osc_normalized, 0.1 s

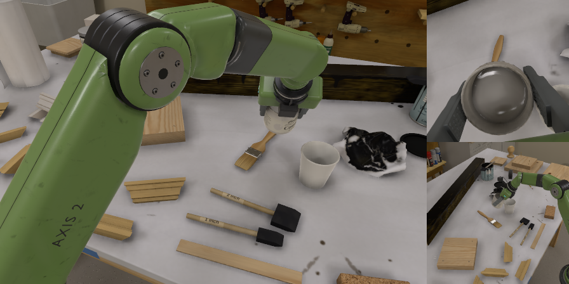R 574 -178 143, 58 13 -80, 23 -97 1, 70. Camera 11 -240 504, 72 29 -64, 37 -93 0

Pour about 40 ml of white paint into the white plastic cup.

[0.033, -0.136, 0.026, 0.019, -0.050, -0.013, -0.16]
